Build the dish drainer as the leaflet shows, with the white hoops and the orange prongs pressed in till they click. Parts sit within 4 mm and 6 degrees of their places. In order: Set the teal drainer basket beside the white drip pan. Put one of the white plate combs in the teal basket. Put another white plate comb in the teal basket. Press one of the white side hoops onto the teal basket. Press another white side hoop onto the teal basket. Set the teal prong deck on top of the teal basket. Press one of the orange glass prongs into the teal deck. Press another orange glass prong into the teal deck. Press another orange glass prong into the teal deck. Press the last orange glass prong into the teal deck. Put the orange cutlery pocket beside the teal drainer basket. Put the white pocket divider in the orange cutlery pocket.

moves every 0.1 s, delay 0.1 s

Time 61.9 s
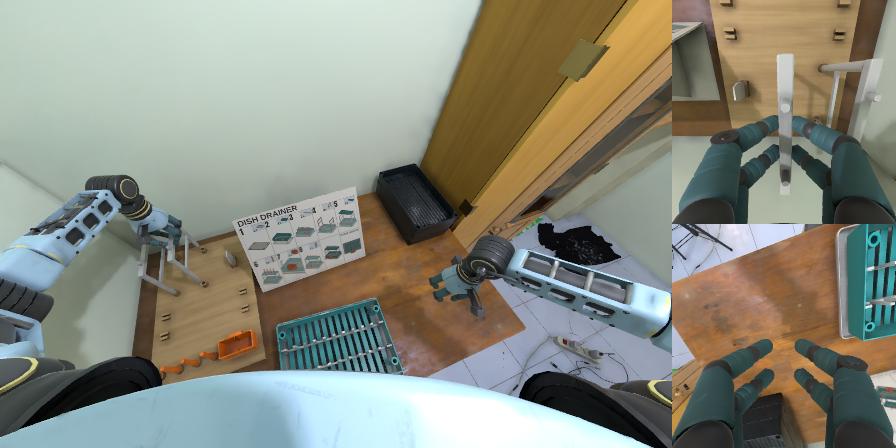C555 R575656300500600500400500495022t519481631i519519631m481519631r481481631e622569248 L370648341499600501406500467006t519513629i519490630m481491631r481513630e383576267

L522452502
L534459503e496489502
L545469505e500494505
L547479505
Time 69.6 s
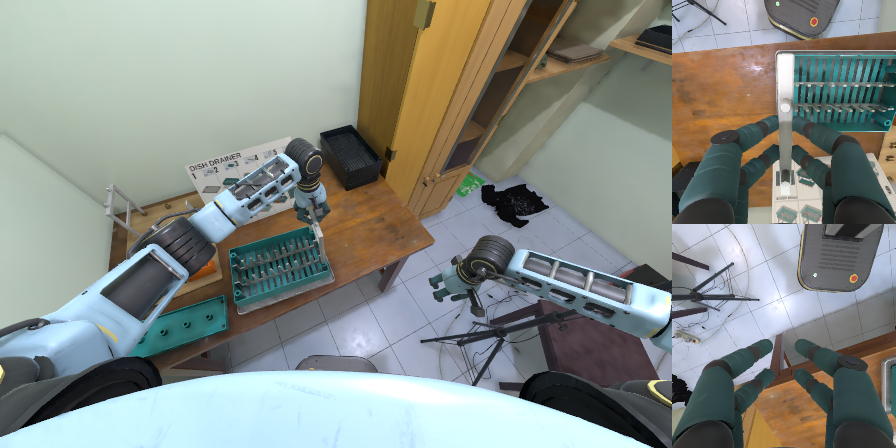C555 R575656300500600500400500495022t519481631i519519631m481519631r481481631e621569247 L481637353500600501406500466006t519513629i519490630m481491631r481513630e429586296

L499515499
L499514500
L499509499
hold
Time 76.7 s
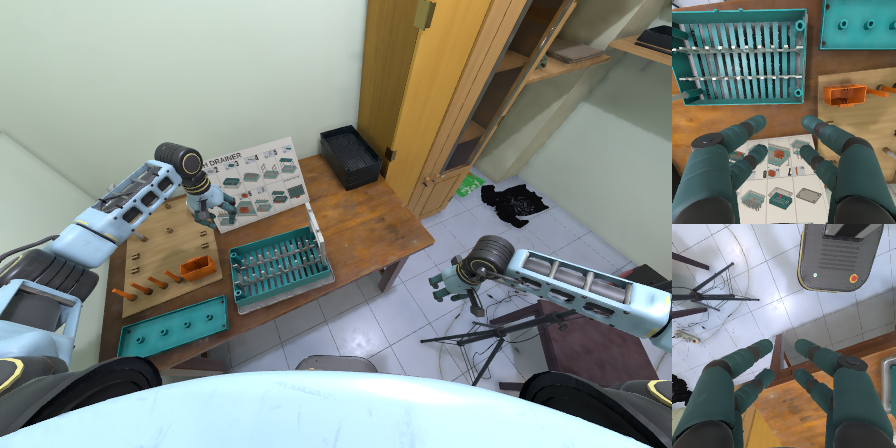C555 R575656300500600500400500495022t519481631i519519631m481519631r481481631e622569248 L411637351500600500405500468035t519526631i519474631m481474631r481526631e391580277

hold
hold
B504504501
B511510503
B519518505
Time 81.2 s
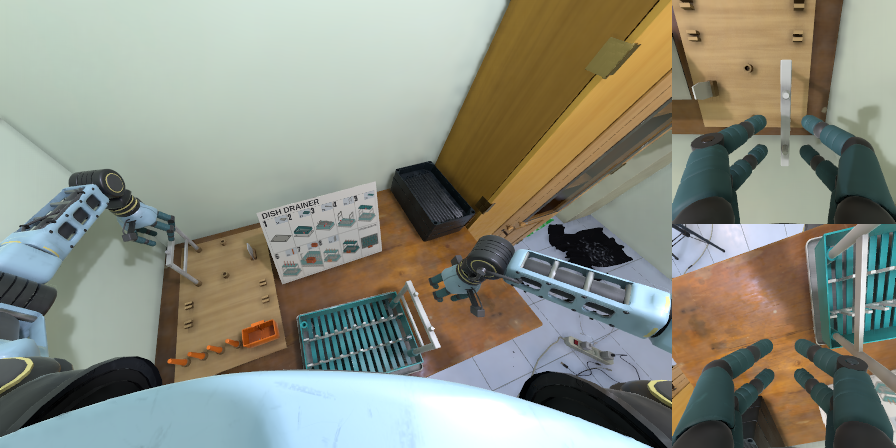C555 R575656300500600500400500495022t519481631i519519631m481519631r481481631e622569248 L364647342500600500405500468035t519526631i519474631m481474631r481526631e383576269

hold
L501507499t500495500i500504500m500505500r500496500
L501515499
L501523500t500495500i500504500m500505500
L501525499t500495500i500504500m500505500r500496500
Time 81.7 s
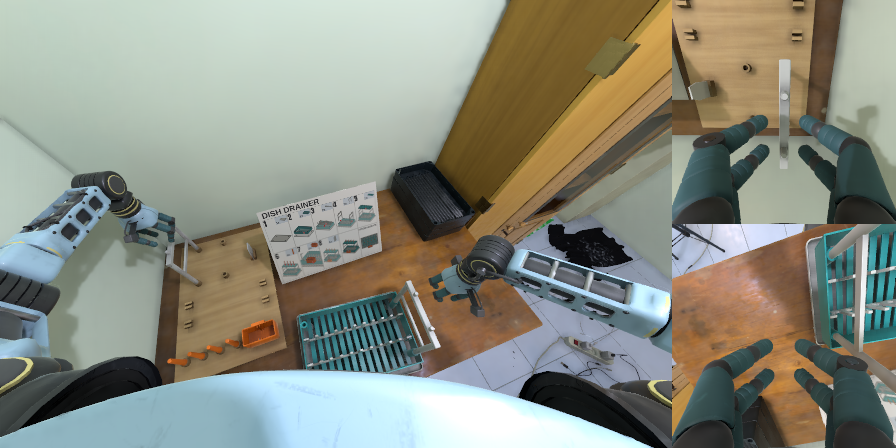C555 R575656300500600500400500495022t519481631i519519631m481519631r481481631e622569248 L364649342500600500405500468029t519522631i519476631m481477631r481523631e384577270

L501523499500500501500t500495500i500504500m500505500
L500517499t500495500i500504500m500505500r500496500
L500510499t500495500i500504500m500505500r500496500
Lt500495500i500504500m500505500
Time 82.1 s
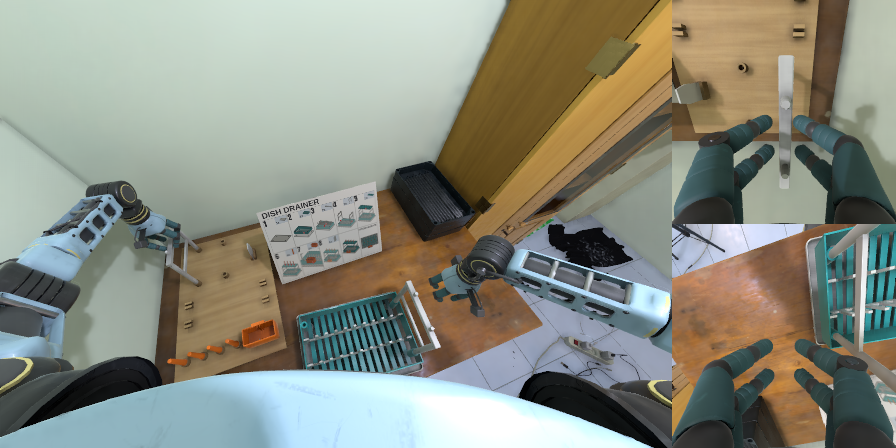C555 R575656300500600500400500495022t519481631i519519631m481519631r481481631e622569248 L364657342500600500405500468019t519516631i519481631m481482631r481520630e387580272

Lt500495500i500504500m500505500r500496500
L501500499t500499500i500504501m500501500
Lt500501500i500504501m500499500r500497501
Li500499500r500496501
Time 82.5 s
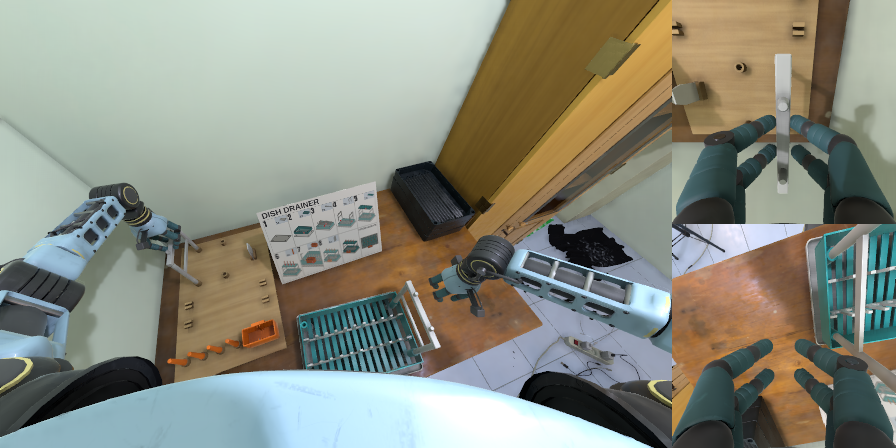C555 R575656300500600500400500495022t519481631i519519631m481519631r481481631e622569248 L363658342499600500405499469012t519513632i519485631m481485631r481515630e388580272

hold
Lt500499500i500502500m500501500r500499500
L501498499t500484492i500526488m500524488r500478488
L500495499t500472483i500542471m500541472r500461472
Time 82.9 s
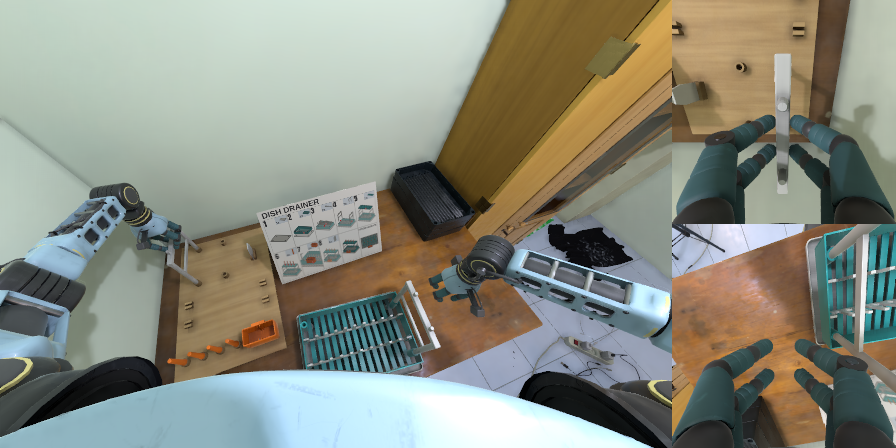C555 R575656300500600500400500495022t519481631i519519631m481519631r481481631e622569248 L364658342499600500405499468013t519514631i519484631m481484631r481513632e388580272

L500491499t500465475i500548456m500547458r500454457
L500487498t500467476
L501482498r500455458
L501476498
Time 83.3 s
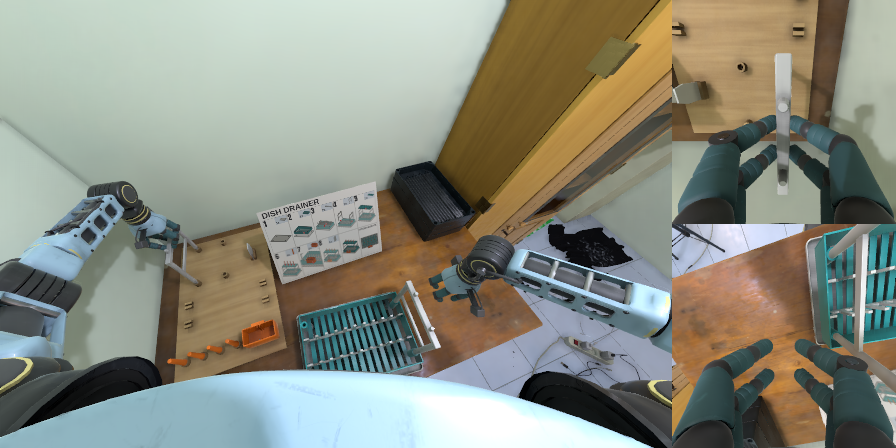C555 R575656300500600500400500495022t519481631i519519631m481519631r481481631e622569247 L364656342499600500405499468006t519510630i519488631m481488630r481511630e387579272

L502468499t500468477
L504461500
L512458502
L524460506
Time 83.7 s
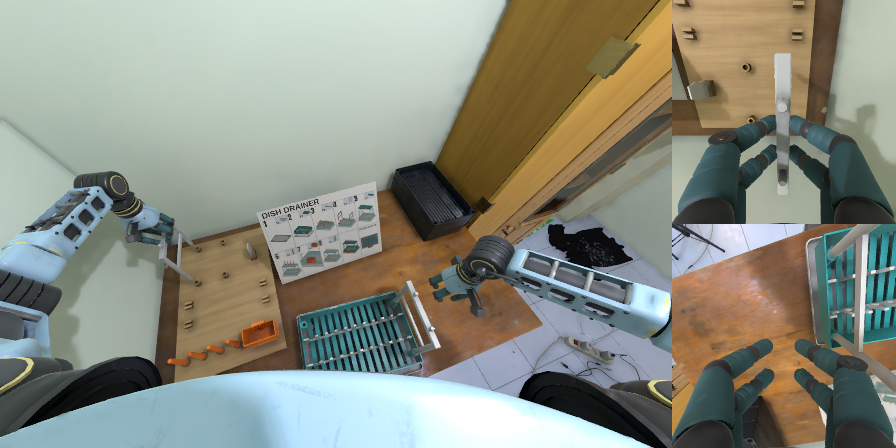C555 R575656300500600500400500495022t519481631i519519631m481519631r481481631e622569248 L364647342499600500405499468006t519510629i519488631m481488630r481511630e384576269

L538466510500501499500
L551473514e503496510
L558480516
L559487517500501500500
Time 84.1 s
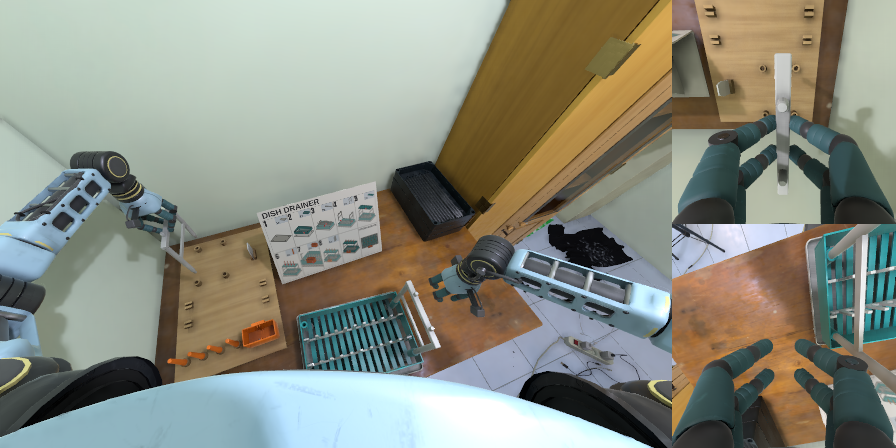C555 R575656300500600500400500495022t519481631i519519631m481519631r481481631e622569248 L375635345499600500405499469006t519510629i519488631m481488630r481511630e382573269

L553492515
L544495512500501500500
L531497508500501499500
hold
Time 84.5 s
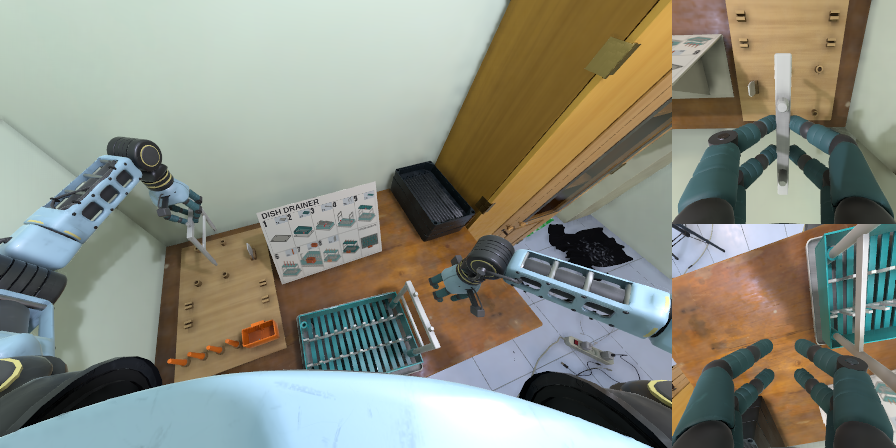C555 R575656300500600500400500495022t519481631i519519631m481519631r481481631e622569247 L392632350499600500405499470006t519510629i519488631m481488630r481511630e386575274

L507499500
hold
hold
hold
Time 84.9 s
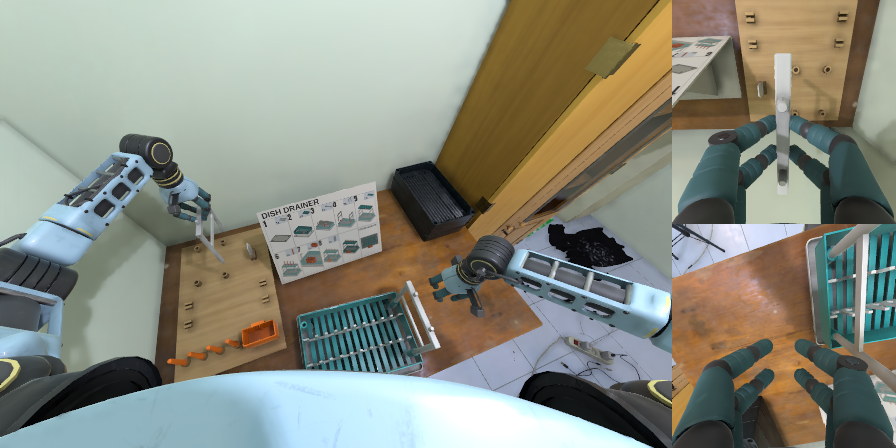C555 R575656300500600500400500495022t519481631i519519631m481519631r481481631e622569247 L397632351500600500404500470006t519510629i519488631m481488630r481511630e387576275

B498499500
B493496499
B485491499
B476486498
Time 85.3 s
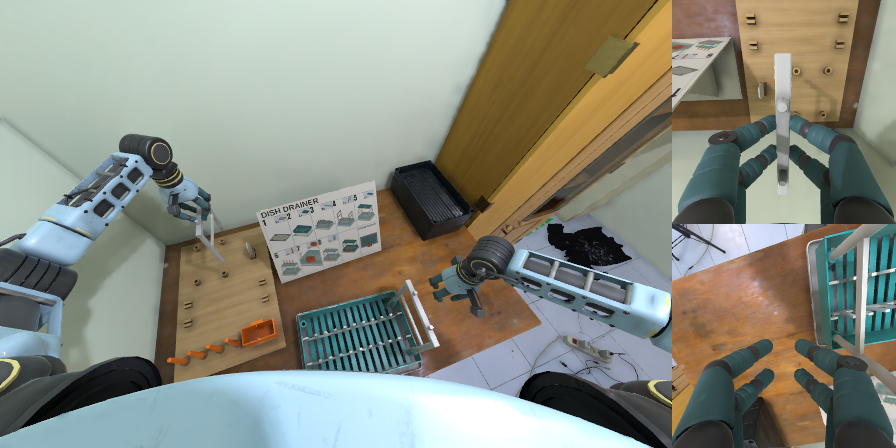C555 R575656299500600500400500495022t519481631i519519631m481519631r481481631e622569247 L397632351500600500404500470006t519510629i519488631m481488630r481511630e387576274

B468481498
B461477497
B455474497
Lt500468478i500547455 B450472496
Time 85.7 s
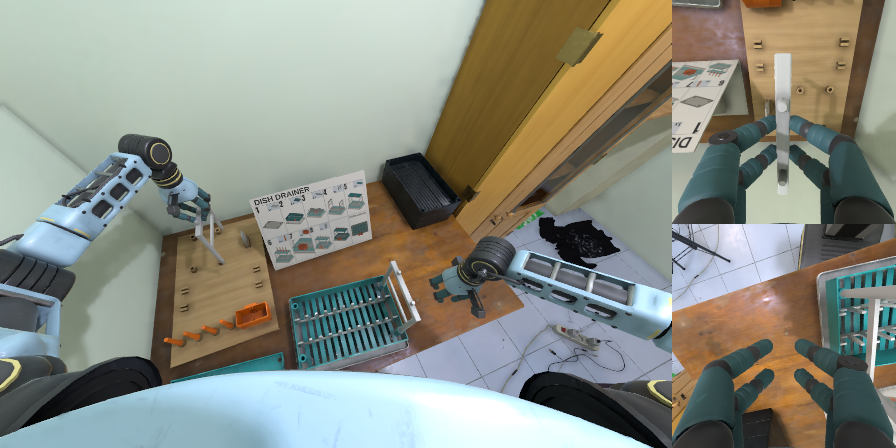C555 R575656299500600500400500495022t519481631i519519631m481519631r481481631e621569249 L397632351500600500404500471006t519510629i519488631m481488630r481511630e386576277

B447470496
B444468496
B442466496
B441466496
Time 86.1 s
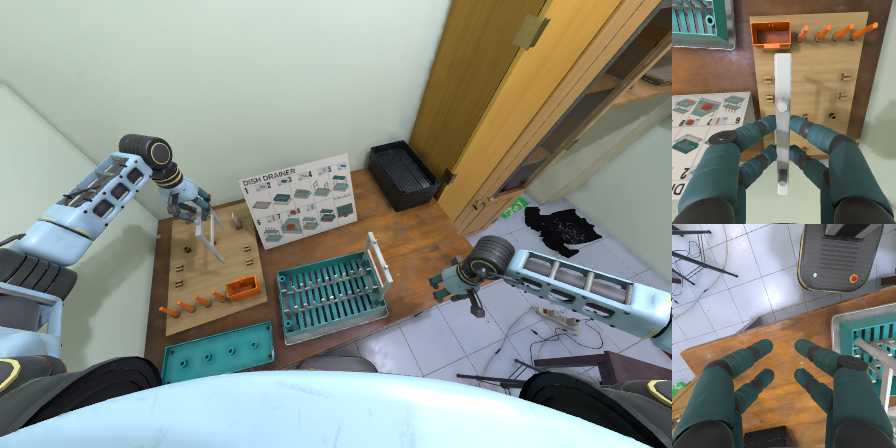C555 R575656299500600500400500495022t519481631i519519631m481519631r481481631e620569250 L397632351500600500404500470006t519510630i519488631m481488630r481511630e386576278

B441466496
B443467495
B446469496
B450471496
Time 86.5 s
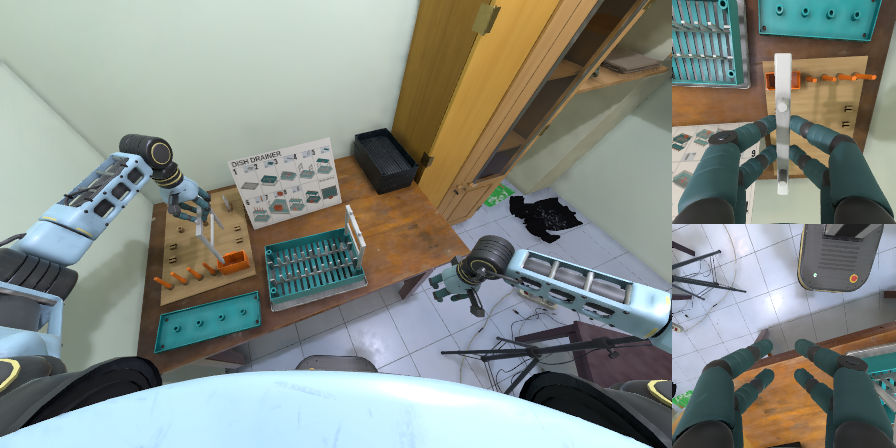C555 R575656300500600500400500495022t519481631i519519631m481519631r481481631e620569251 L397632352500600500404500471006t519510630i519488631m481488630r481511630e385576279

B455474497
B461477497
B468481498
B475486498
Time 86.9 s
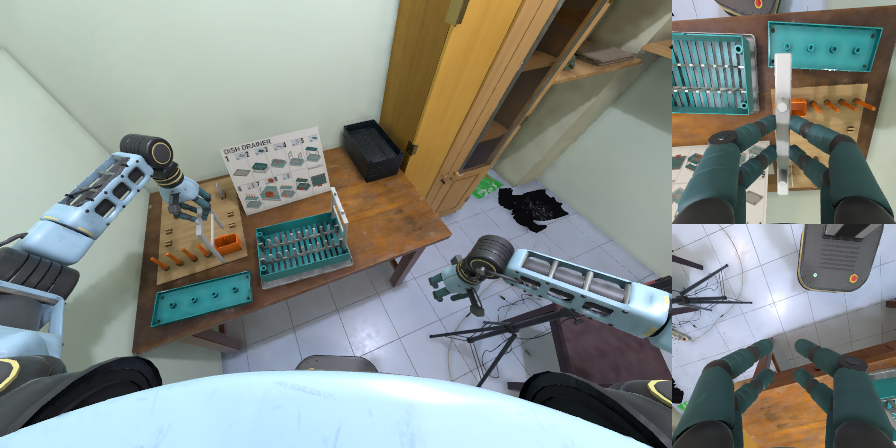C555 R575656301500600500400500495022t519481631i519519631m481519631r481481631e620570251 L397632352500600500404500471006t519510630i519488631m481488630r481511630e386576278

B483490499
B491495499
hold
hold
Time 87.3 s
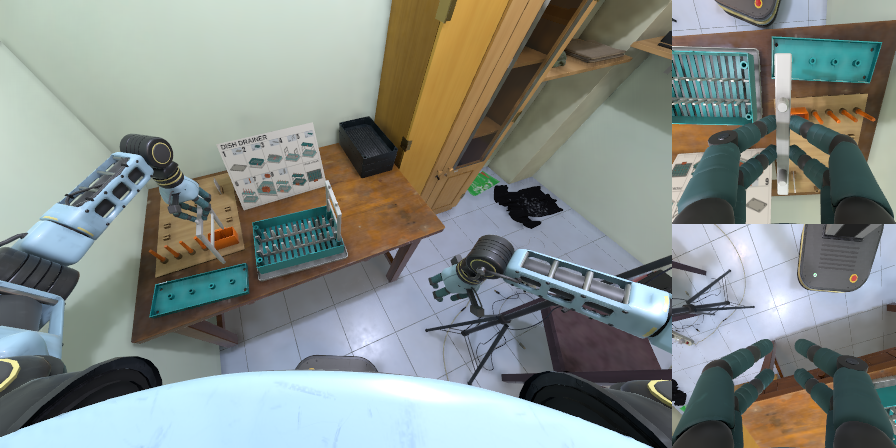C555 R575656301500600501400500495022t519481631i519519631m481519631r481481631e621570249 L396632352499600500404500470006t519510630i519488631m481488630r481511630e387576277

hold
hold
Lt499469479i500547454m500546458r500456459
hold
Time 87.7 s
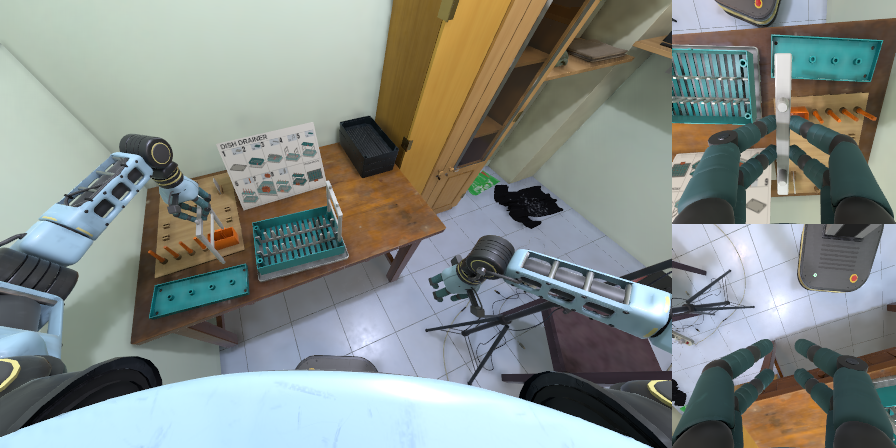C555 R575656300500600500400500495022t519481631i519519631m481519631r481481631e622569247 L397632351500600500404500470006t519510630i519488631m481488630r481511630e388576275

hold
hold
hold
L509495501
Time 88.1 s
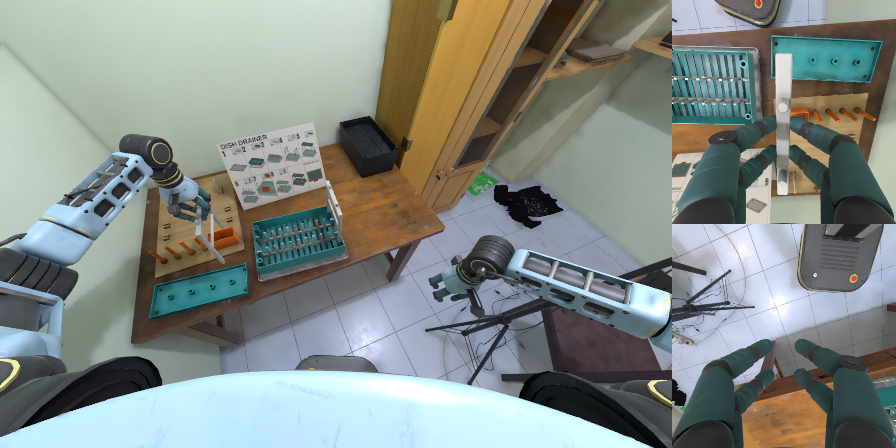C555 R575656300500600500400500495022t519481631i519519631m481519631r481481631e622569248 L397632352500600500404500471006t518511630i519488631m481488630r481511630e387576275

L519490502
L533484505501501499500
L543482508
L548484510
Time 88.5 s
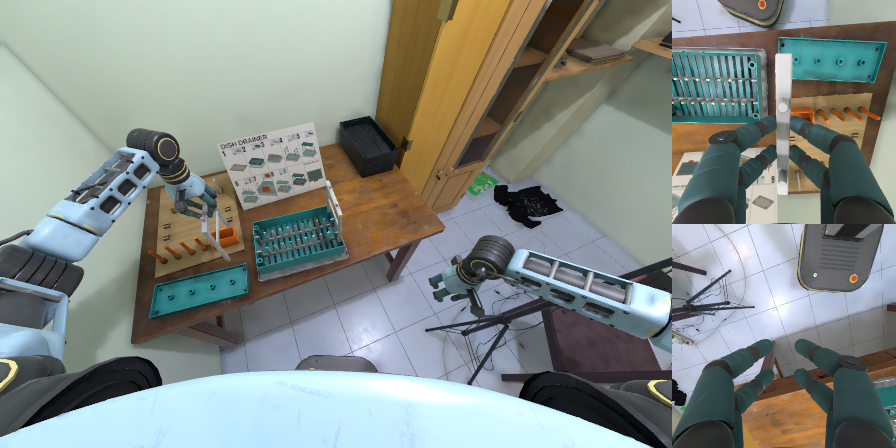C555 R575656300500600500400500495022t519481631i519519631m481519631r481481631e622569248 L404629353500600500404500471006t518511630i519488631m481488630r481511630e389576277

L548488510500500499500
L541497508
L533507506
L521519503
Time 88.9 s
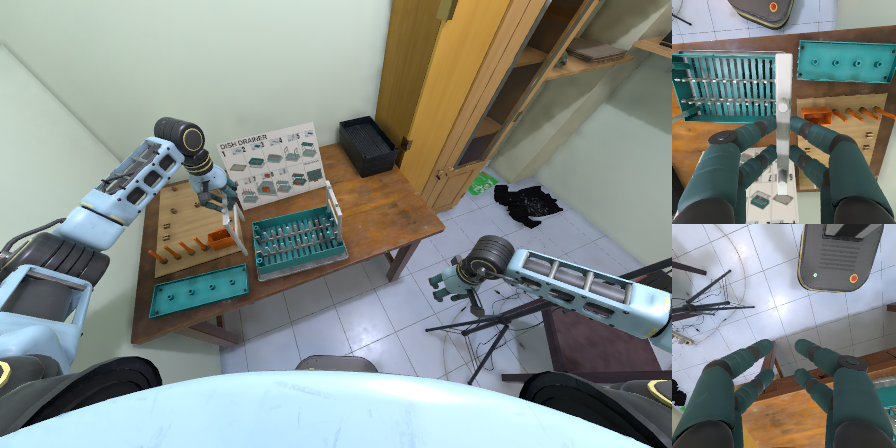C555 R575656300500600500400500495022t519481631i519519631m481519631r481481631e621569247 L418626356501600500404501471006t518511630i519488631m481488630r481511630e394577282

L513527501501501499500
L506528500
L502524500
L500516499
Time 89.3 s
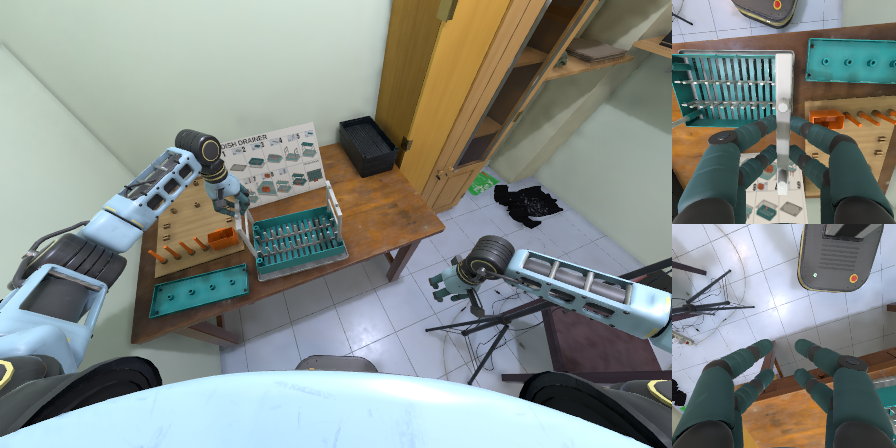C555 R575656300500600500400500495022t519481631i519519631m481519631r481481631e622569247 L423634357501600501404502472006t518511630i519488631m481488630r481511630e398581284

hold
hold
hold
L500499499
hold
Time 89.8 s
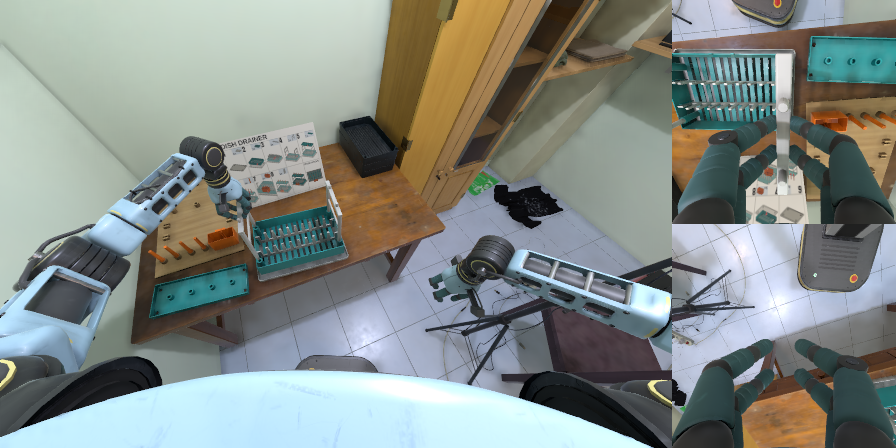C555 R575656300500600500400500495022t519481631i519519631m481519631r481481631e622569247 L423638357502600501404502472006t518511630i519488631m481488630r481511630e398582284

L500502499
L500508498500499500500
L500513498
L500514498
L500511498
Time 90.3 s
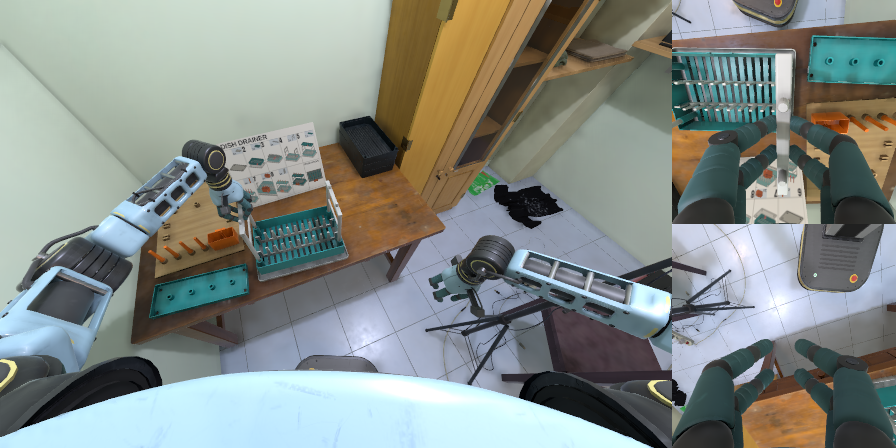C555 R575656300500600500400500495022t519481631i519519631m481519631r481481631e622569247 L423640357502600501404502471006t518511630i519488631m481488630r481511630e399583283

hold
hold
L500500499t501469480
hold
hold
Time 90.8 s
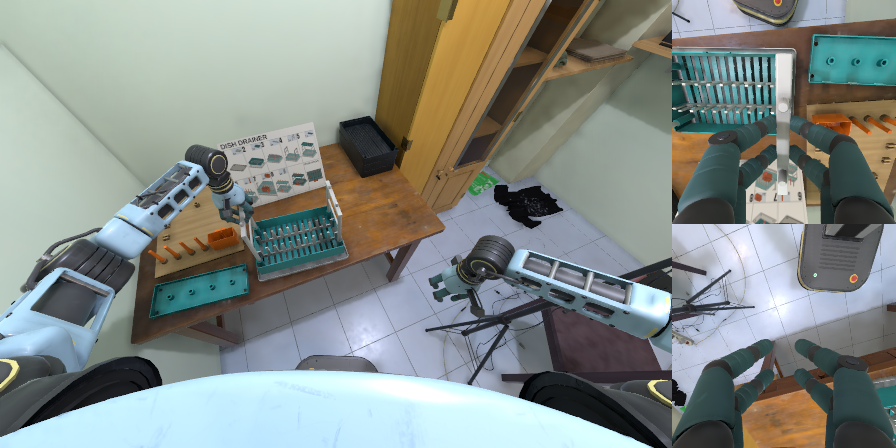C555 R575656300500600500400500495022t519481631i519519631m481519631r481481631e622569247 L423643357502600501404502471006t519511630i519488631m481488630r481511630e399584283

L500502499
L500506499
L500508499499500500500
L500508499
L500508499
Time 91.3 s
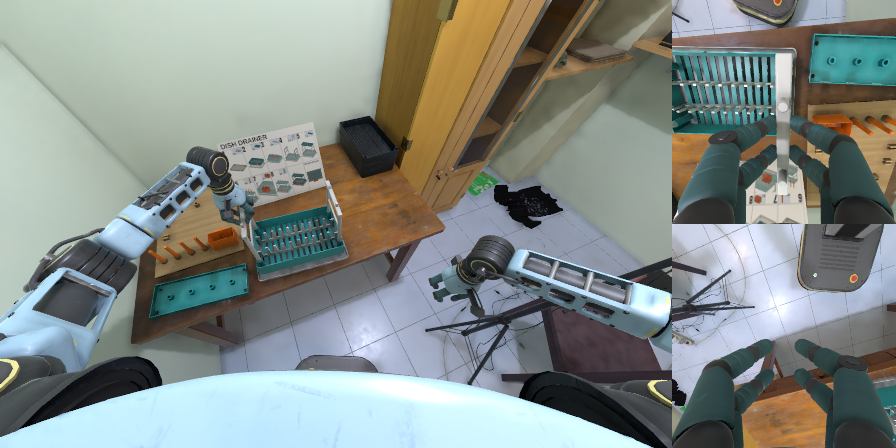C555 R575656300500600500400500495022t519481631i519519631m481519631r481481631e622569247 L423645357502600501404502471006t519511630i519488631m481488630r481511630e400584283

L499509498
L499511498
L499513499
L498514499t499467476i500547457
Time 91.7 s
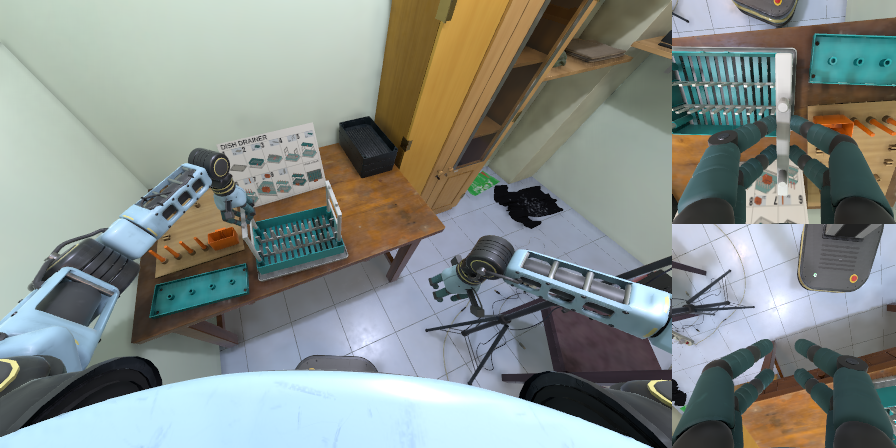C555 R575656300500600500400500495022t519481631i519519631m481519631r481481631e621570249 L423645358502600501404502471006t519511630i519488630m481488630r481511630e400584285

L498514499
hold
L499512499
L499509499
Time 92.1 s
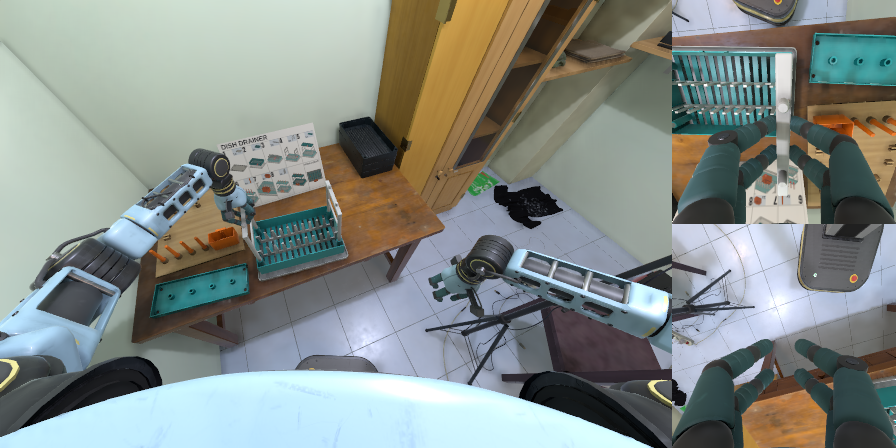C555 R575656301500600501400500495022t519481631i519519631m481519631r481481631e621570249 L423646359502600501404502471006t518511629i519488630m481488630r481511630e400585286

L499506499
L499502499
L499498499
L500496499
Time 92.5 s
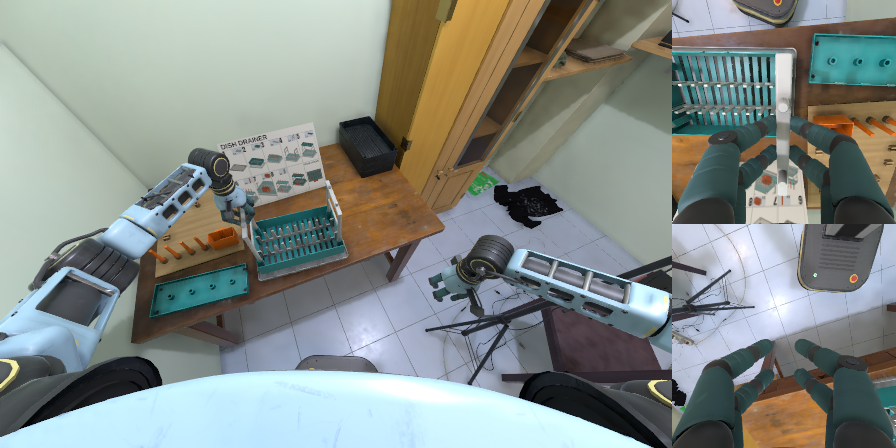C555 R575656300500600500400500495022t519481631i519519631m481519631r481481631e621570248 L423645358502600501404502471006t518511629i519488630m481488630r481511630e400584285

L500495499
L500495498
L500495498
hold
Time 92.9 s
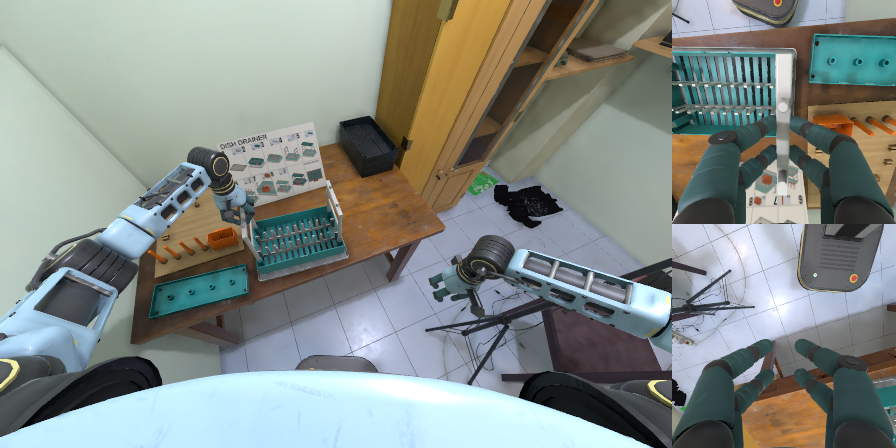C555 R575656300500600500400500495022t519481631i519519631m481519631r481481631e622569247 L423645357502600500404502471006t518511629i519488631m481488630r481510630e400584283

hold
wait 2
L499501498t500482491i500529483m500528484r500473484
L499502498t500499500i500499500m500501500r500501500
L500503498t500502500i500498500m500498500r500502500
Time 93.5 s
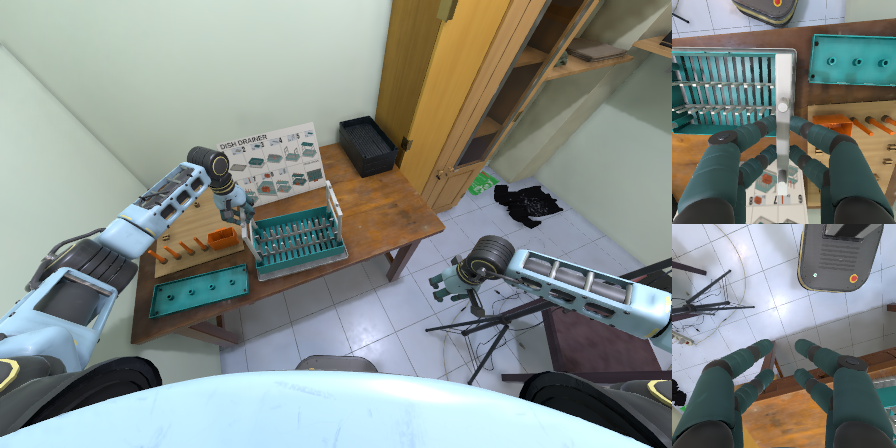C555 R575656300500600500400500495022t519481631i519519631m481519631r481481631e622569247 L423644357502600500404502471007t518511630i519488631m481488630r481511630e400584283

Lt500503500i500496500m500496500r500503500
L501501499t500509500i500491500m500491500r500510500
Lt500511500i500490500m500490500r500512500
Li500493500m500493500r500509500
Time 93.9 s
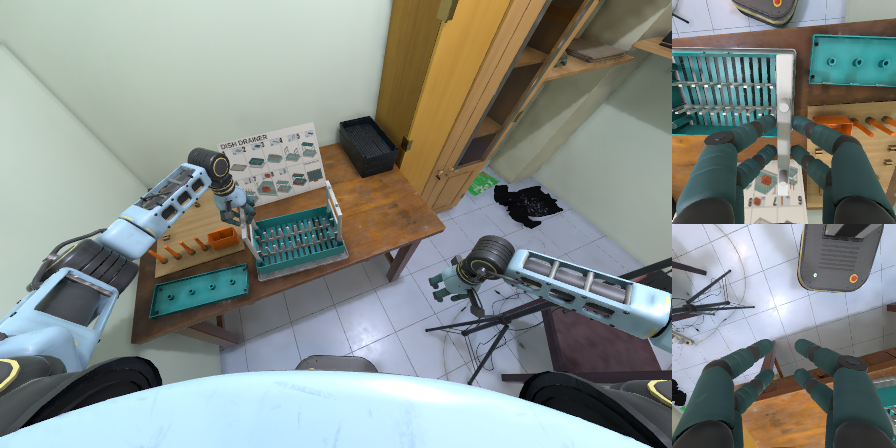C555 R575656300500600500400500495022t519481631i519519631m481519631r481481631e622569248 L423645357502600500404502471017t518516630i519483631m481483631r481516631e400584284

Lt500504501r500504500
hold
hold
L499490499t500512500i500487500m500487500r500513500
